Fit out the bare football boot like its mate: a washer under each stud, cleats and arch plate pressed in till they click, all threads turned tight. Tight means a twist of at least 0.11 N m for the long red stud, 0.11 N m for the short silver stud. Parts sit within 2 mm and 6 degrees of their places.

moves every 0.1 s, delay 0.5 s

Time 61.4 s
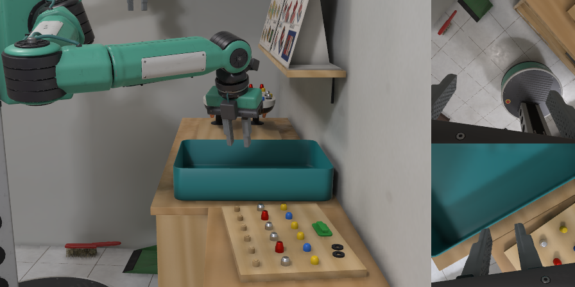C515 R517576529513593533593501463029e422530479 L426504772499600500555501416110e334464768

R537511451503506498500e536498509
R537512451503506498500e543492511
R535513454502505498500e548487514
R527512466501504498500e540490515
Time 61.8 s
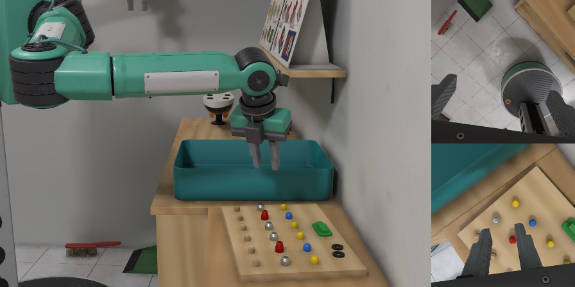C515 R530581509517591537590501456029e427530479 L426504772499600500555501416110e334464768

R518510478501504498500e531491513
R513511484501504498500e529483513
R510509486500503498500e531476514
R506509491500502499500e527478515
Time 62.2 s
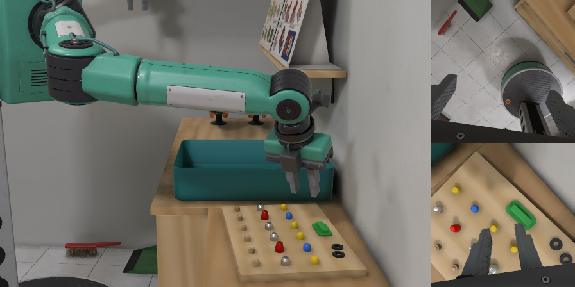C515 R546587486523589540585502448029e443529483 L426504772499600500555501416110e334464768

R502512496500502499500
R500510499
R499504500
hold
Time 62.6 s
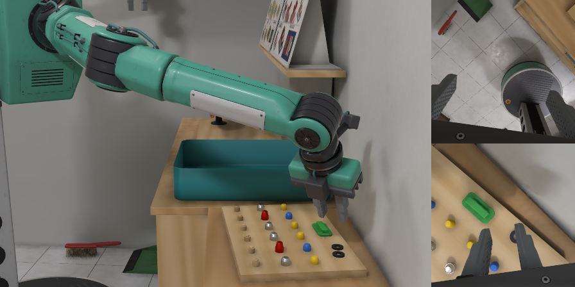C515 R556593474528587542582501443029e462520491 L426504772499600500555501416110e333464768

hold
hold
hold
R499504502
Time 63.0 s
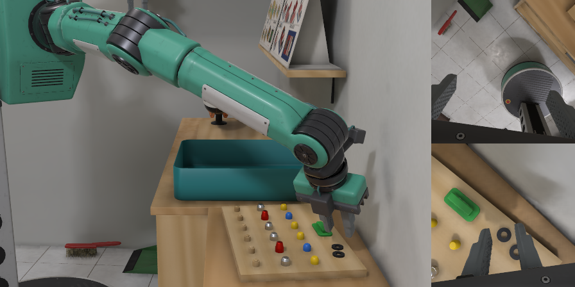C515 R558598472529586541581501441029e467517494 L426504772499600500555501416110e333464768

R499510502
R499513501
R499513500
R498508500
hold
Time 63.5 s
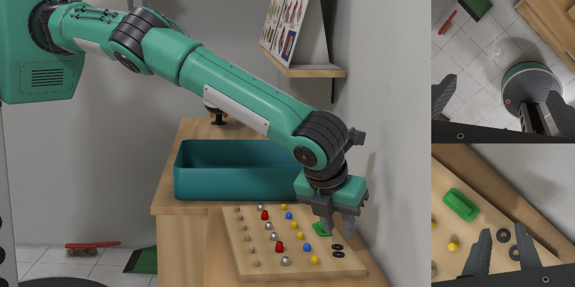C515 R558599472530586541581501441029e469517495 L426504772499600500555501416110e333464768

R498501501
hold
R498501501500500500472
hold
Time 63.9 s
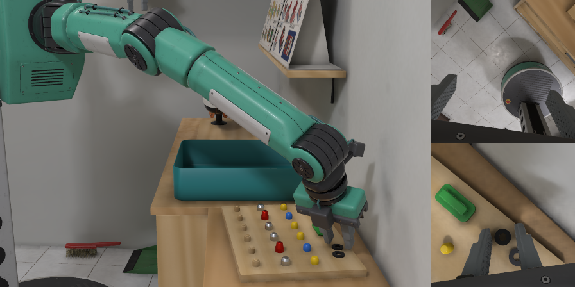C515 R558605472529586541581501441029e474518499 L426504772499600500555501416110e333464768

hold
hold
hold
hold
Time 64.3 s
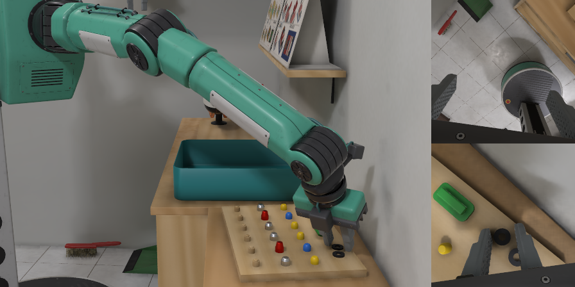C515 R558605472530586541581500441029e474518499 L426504772499600500555501416110e333464768

R499499500
hold
hold
hold
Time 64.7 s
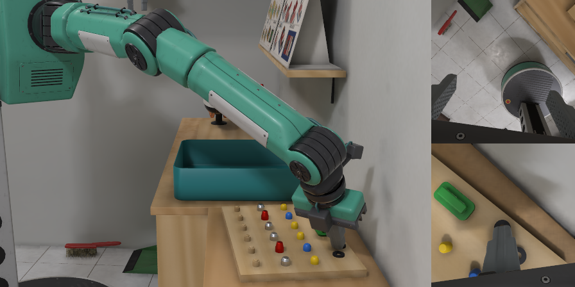C515 R558605472530586541580500441000e473518499 L426504772499600500555501416110e333464768

R499498500
hold
hold
hold
R498498501500500500528
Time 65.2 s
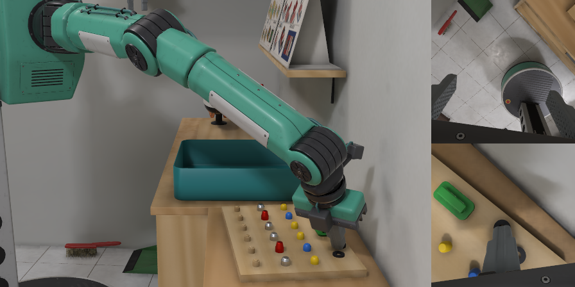C515 R558605472530586541581500441000e473518499 L426504772499600500555501416110e333464768

hold
hold
hold
hold
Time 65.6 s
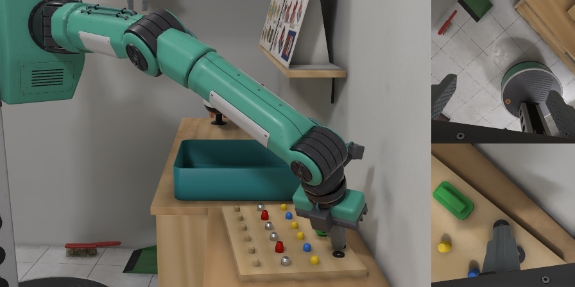C515 R558605472530586541581500441000e473518499 L426504772499600500555501416110e333464768

hold
hold
R499497501
R500487502
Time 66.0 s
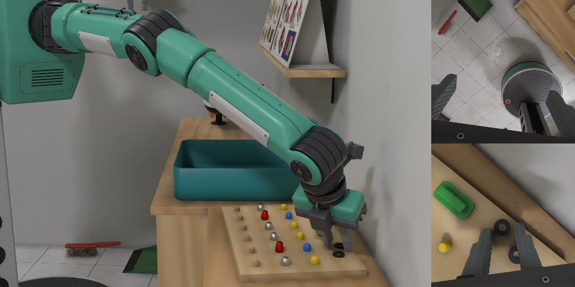C515 R558605472530586541581501441028e473518498 L426504772499600500555501416110e333464768

R500478503
R499482501
hold
R499498501
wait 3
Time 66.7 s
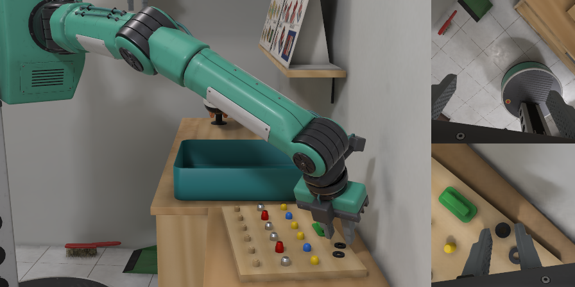C515 R558599472530586541581500441028e468517494 L426504772499600500555501416110e333464768

hold
R501501503
R503504506
R502508505
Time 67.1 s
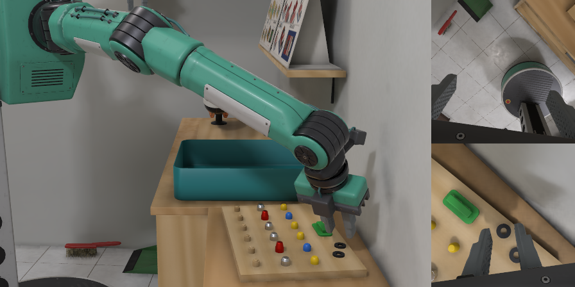C515 R558599472530586541581501441028e468517495 L426504772499600500555501416110e333464768

R500511502e510503509
R499511500e508505508
R499508500e506506505 Le502501500
R498503500e504503504
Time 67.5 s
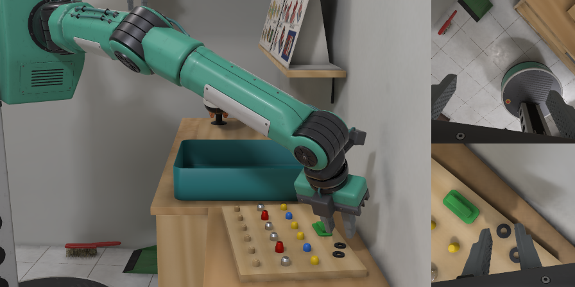C515 R559599473530586541581501441028e469516496 L426504772499600500555501416110e333464768

R498500500e502501503
hold
hold
R499500501500500500472
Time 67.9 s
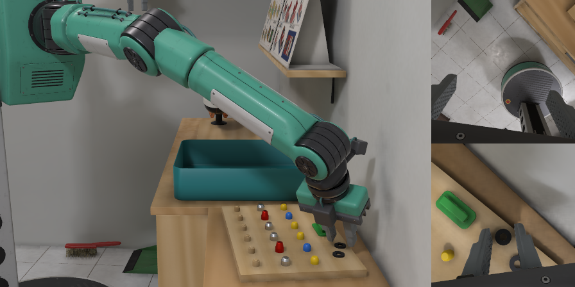C515 R560604474530586541581501441028e473518498 L426504772499600500555501416110e333465768

hold
hold
hold
hold
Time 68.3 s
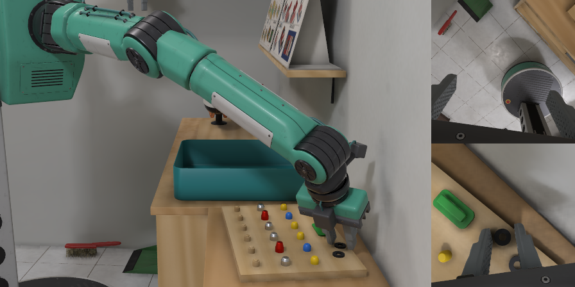C515 R560605474530586541581500441028e473519499 L426504772499600500555501416110e333465768

hold
R498487501
R497473502
R492465508500501500500e464492475
R487464514e458494474
R481461520500501500500e454494475
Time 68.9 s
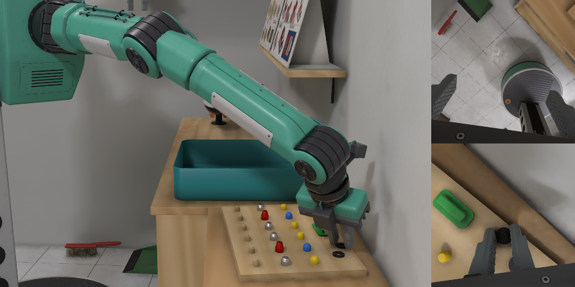C515 R560605474530586541580500441018e473519499 L426504772499600500555501416110e333465768

R474459528500502500500
R470458534500502499500
R466460538501502500500
R466464542501502500500
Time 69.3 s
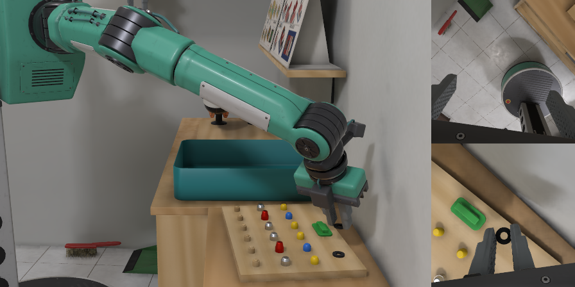C515 R557592477530586541580501440018e458515489 L426504772499600500555501416110e333464768

R468469547e464489494
R470474552501501500500e471491496 Le502502499
R472479555501502501500e479490498
R475483558e485487499
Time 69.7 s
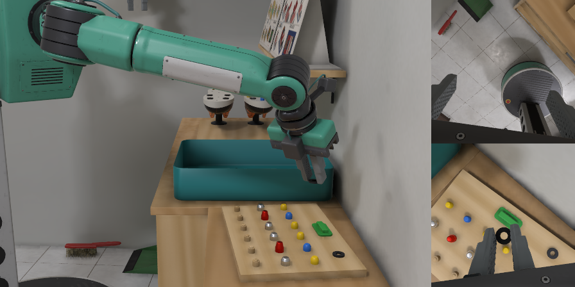C515 R544574491532586539578500437018e435511480 L426504772499600500555501416110e333464768

R477490560501501501500e494493500
R479492561501502500500
R481495562501502500500
R483497562501502500500e514493502
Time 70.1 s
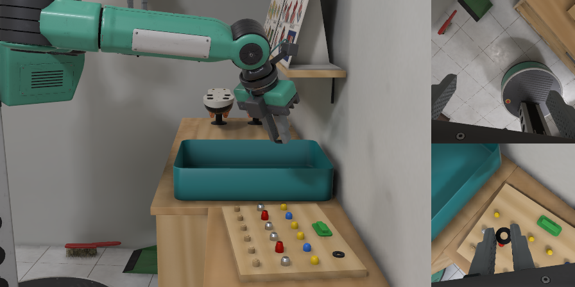C515 R532563509533586538576499435018e423507478 L426504772499600500555501416110e334465768

R484498562e522497503
R484499562501502501500e528501503
R485499562e537505506
R485500562501502500500e543508509
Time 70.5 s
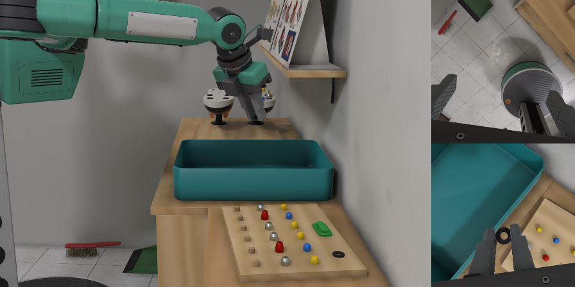C515 R523559535534587537574499433018e419502477 L426504772499600500555501416110e334464768

R485500562501502500500e549512512
R485499562501502500500
R485499562500502500500
R485499561500503500500
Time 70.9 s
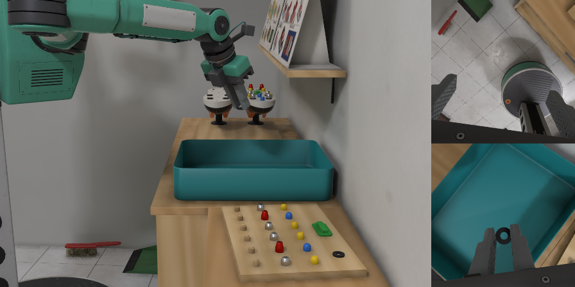C515 R515558566535587536572500430018e432501479 L426504772499600500555501416110e334464768

R485499561
R485499562501502500500
R485499562501502500500
R484499562501502500500e558521569
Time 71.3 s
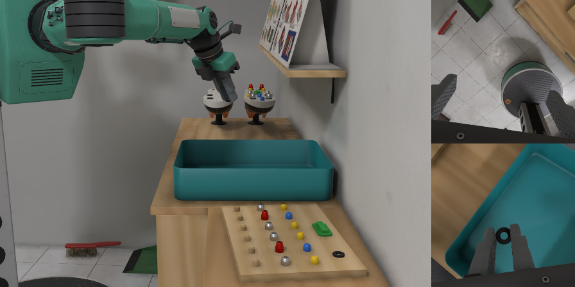C515 R508558594536587535570500428018e456508488 L426504772499600500555501416110e333464768

R484500561500502500500e551516575
R485499561500502500500e542515580
R485499562500502500500e534514581
R485500561500502500500e525511580
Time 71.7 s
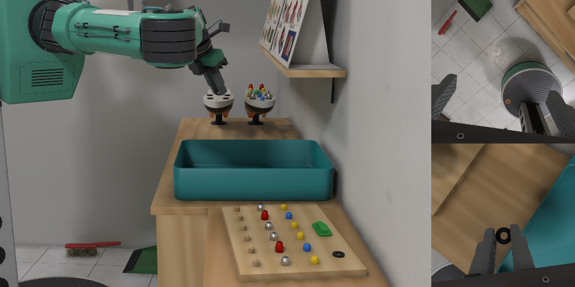C515 R502558622537587534567500426018e485519510 L426504772499600500555501416110e333464768

R486499562501502500500e517508578
R488499561501502500500e510504573
R491499561500502500500e504502571
R494499562500502500500e499501567
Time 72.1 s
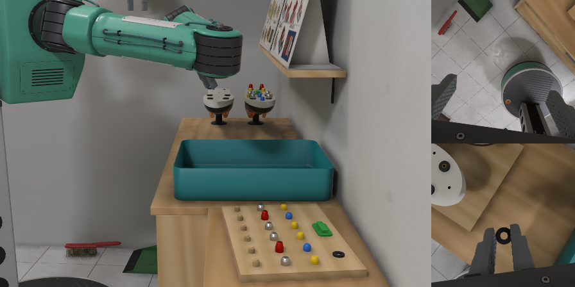C515 R496558649538587532564500423018e505526545 L426504772499600500555501416110e333464768

R497499562501502500500e494500563
R500499562501502500500
R505499561
R511500560501501499500
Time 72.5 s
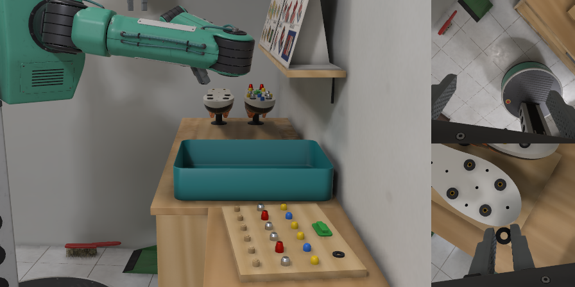C515 R491558677539587530562500421018e510528578 L426504772499600500555501416110e333464768

R516500559501502499500
R517503555501502500500
R516509547501502500500
R512514533
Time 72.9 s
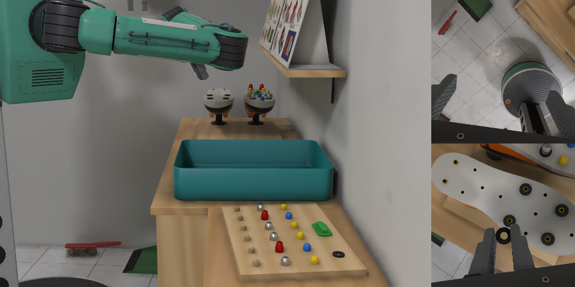C515 R490558705539587529559500419018e506527605 L426504773499600500555501416110e333464768

R506518514501501499500
R503517502
hold
R501501497
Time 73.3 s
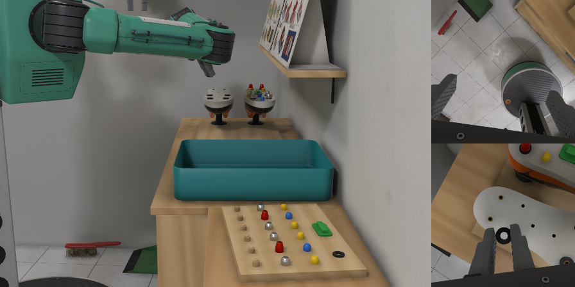C515 R497561731540588527556500417018e497526626 L426504773499600500555501416110e333464768

R500499498
hold
R500502498
R499508497
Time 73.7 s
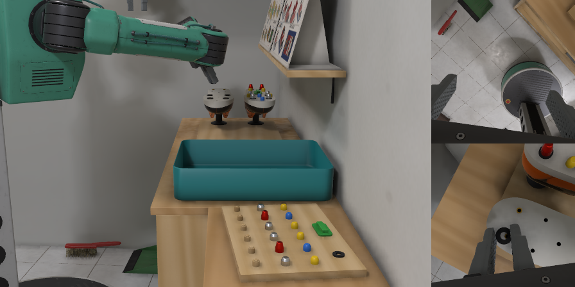C515 R498567735541587527555500417018e495529628 L426504772499600500555501416110e333464768

R498510496
R499508497
R500506498
R500503499
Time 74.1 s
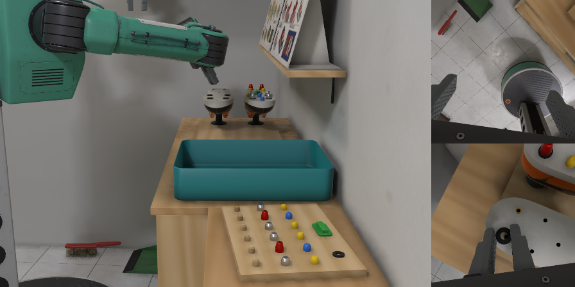C515 R498568735541587527555500417018e495529628 L426504773499600500555501416110e333464768

R499501499
R499500499
hold
hold
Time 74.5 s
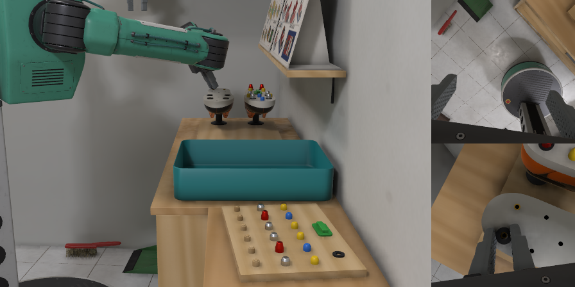C515 R498572734541587527555500417018e495531628 L426504773499600500555501416110e333464768

R500500499500500500510
hold
hold
hold
hold
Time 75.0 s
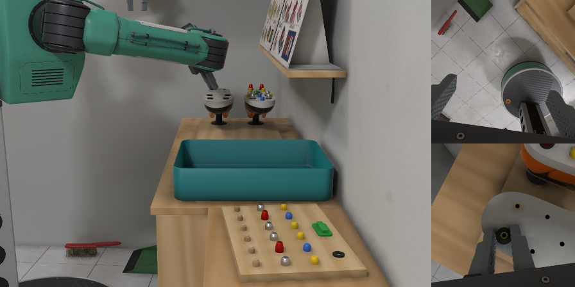C515 R498572734541587527555500417018e495531628 L426504773499600500555501416110e333464768

hold
R500486498
R500472495
R501467479
R502471460
R505481445500499500500
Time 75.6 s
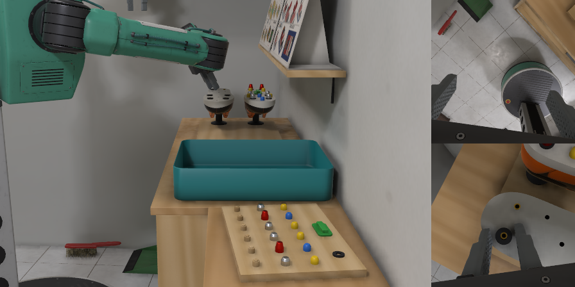C515 R498572734541587527555500417028e495531628 L426504773499600500555501416110e333464768

R506491437
R506497433500499501500
R505500432500499501500
R505501433500499500500
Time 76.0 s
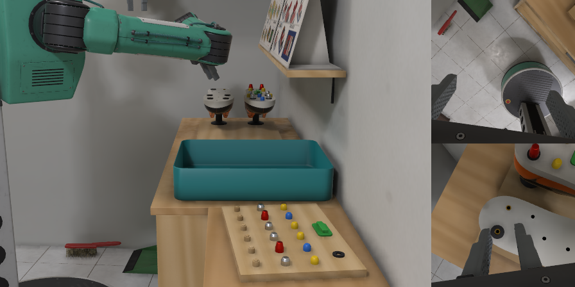C515 R498560725542587527555500417028e500526620 L425504773499600500555500416110e333464768

R505501433500499500500
R505501432e501499433
R506501432499499500500e497496429
R506501433e491496429
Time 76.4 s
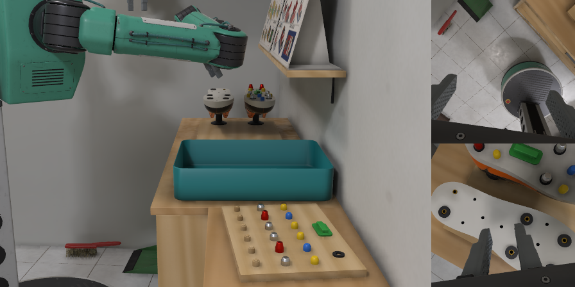C515 R501558697541587529557501418028e508527594 L426504772499600500555501416110e333464768

R505501432499499501500e484496427
R505501432500499501500e476494425
R505501433500499500500e470489425
R505501434499499500500
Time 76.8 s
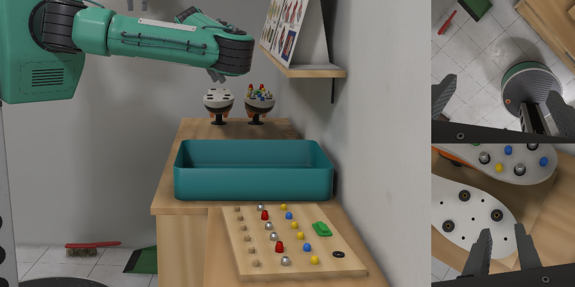C515 R504558668541586530558500419028e509527564 L426504772499600500555501416110e333464768

R505500434499499500500
R505500434500499500500
R505501434500499500500
R505501434500499500500
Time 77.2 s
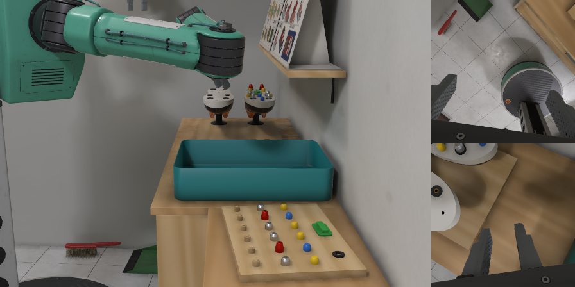C515 R507559639540586531560501420028e499523530 L426504772499600500555501416110e333464768

R505500435499499500500
R506501435499499500500
R507503435500499500500e435477473
R509504434500499500500e440482480
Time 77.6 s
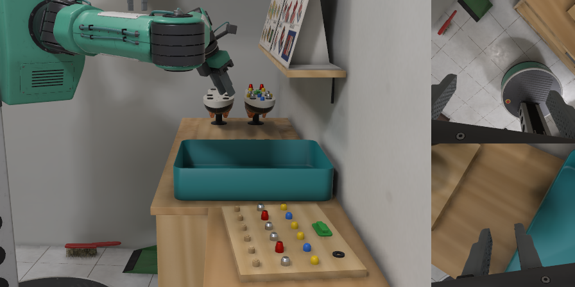C515 R509560610539586531561501421028e475515500 L426504772499600500555501416110e333465768

R511505435
R513507436499499500500
R515509437499498500500e470493496
R517510438e478500497
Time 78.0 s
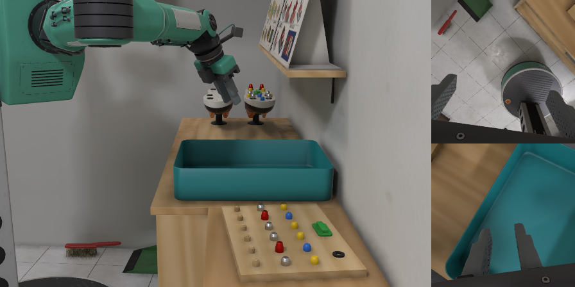C515 R513561581539586532562501422028e445503483 L426504772499600500555501416110e333464768

R518511438500499500500e487506498
R520513439e493506498
R521515441499499500500e502509499
R523516442499498500500e507514499
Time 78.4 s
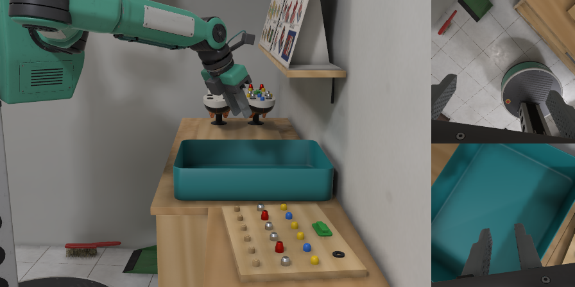C515 R519564553538586533564501423028e425498479 L426504772499600500555501416110e333464768

R525517443
R525517443
R525517443499499500500
R525517443e527518504
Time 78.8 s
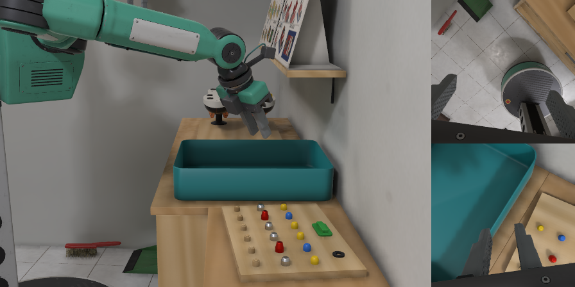C515 R528570526538586534565501424028e422501478 L426504772499600500555501416110e334464768

R525518444499499500500
R525518444
R524520446499499500500
R521522455
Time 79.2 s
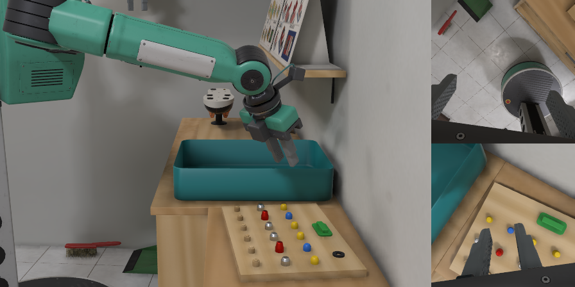C515 R540578500537586535567502425028e429507478 L426504772499600500555501416110e334464768

R516524465499499500500
R509522479499499500500
R504518492
R500512498
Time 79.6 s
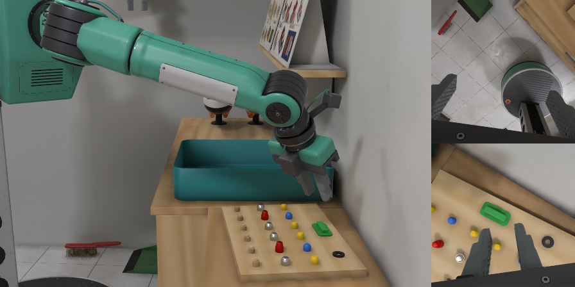C515 R552587475536586536568502427028e446514483 L426504772499600500555501416110e333464768

hold
hold
R498499501
hold
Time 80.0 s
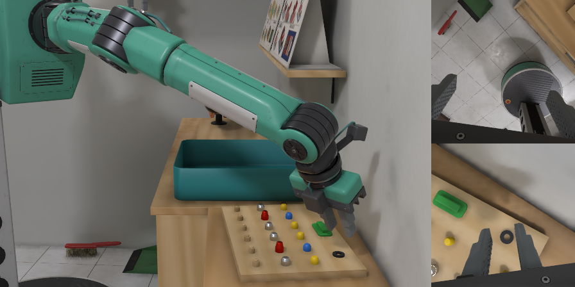C515 R557597465536586536569501427028e463516492 L426504772499600500555501416110e333464768

hold
R499503501
R498509501
R499513501
